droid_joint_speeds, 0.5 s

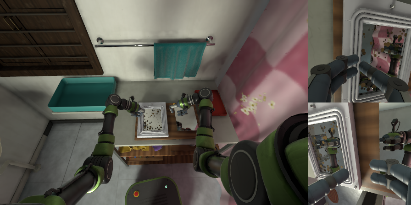R joints 22 11 90 65 -106 95, 527 -245 898, 7 38 -92, -17 -91 -39, 31, tips 0 -25 133, 12 23 134, -12 24 134. L joints -11 19 77 58 -87 89, 580 -12 871, 8 -32 -94, -19 -93 30, 0, tips 0 7 146, 12 -10 147, -12 -10 147. Torso joints 667. Base. Head -11 54. Camera 105 -15 1662, 57 -12 -81, -20 -98 0

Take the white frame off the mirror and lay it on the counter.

[0.00, 0.00, 0.00, 0.00, 0.00, 0.00, 0.00, 0.000, -0.079, 0.009, 0.000, 0.077, 0.010, 0.000, 0.077, 0.010, 0.00, 0.00, 0.00, 0.00, 0.00, 0.00, 1.00, 0.000, -0.044, -0.026, 0.000, 0.036, -0.018, 0.000, 0.036, -0.018, 0.000, 0.000, 0.000, 0.000, 0.00, 0.00]
